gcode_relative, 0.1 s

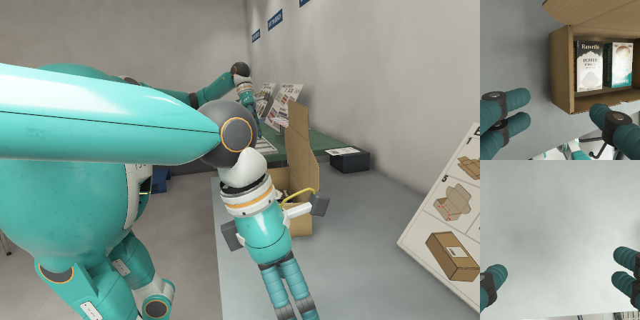R 471 -445 917, 28 2 -96, 9 -100 0, 90, tips 0 -54 146, 12 53 147, -12 53 147. L 473 213 1006, 15 -43 -89, -8 -90 42, 50, tips 0 34 145, 12 -33 146, -12 -33 147. Base. Camera 425 -733 1197, -2 96 -29, 100 -1 -9

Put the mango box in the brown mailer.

T1 G91 G1 X0.7 Y-28.3 Z-2.2 A0.2 B0.2 C0.6 S90.3
T2 G91 G1 X0.0 Y0.0 Z0.0 A0.0 B0.0 C0.0 S49.8
